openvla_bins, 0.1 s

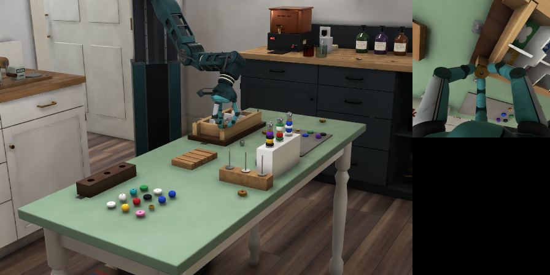R 69 -52 2027, 2 95 31, 65 -25 72, 24, tips 0 -21 151, 19 11 152, -16 9 151. Base. Camera 644, -2 -95 -30

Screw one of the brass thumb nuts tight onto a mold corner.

128 128 128 127 85 115 41 128 127 129 129 129 129 127 129 129 128 128 128
